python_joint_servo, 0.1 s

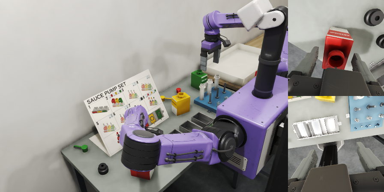R joints 152 48 61 113 -8 -117 96, 384 -181 346, 0 0 -100, 0 -100 0, 94. L joints 163 64 9 131 -54 -79 93, 379 310 105, 0 0 -100, 45 -89 0, 80. Torso joints 716. Base. Camera -245 817 925, 63 -56 -54, -69 -72 -7
right.servo_j([2.648, 0.844, 1.069, 1.979, -0.145, -2.036, 1.667])
right.gripper.move(0.094)
left.servo_j([2.836, 1.117, 0.152, 2.282, -0.950, -1.373, 1.620])
left.gripper.move(0.080)
torso.move(0.716)
base.move(0.000, 0.000, 0.000)

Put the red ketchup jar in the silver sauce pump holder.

right.servo_j([2.647, 0.847, 1.068, 1.982, -0.148, -2.034, 1.667])
left.servo_j([2.761, 1.125, 0.163, 2.280, -1.028, -1.319, 1.626])
torso.move(0.717)
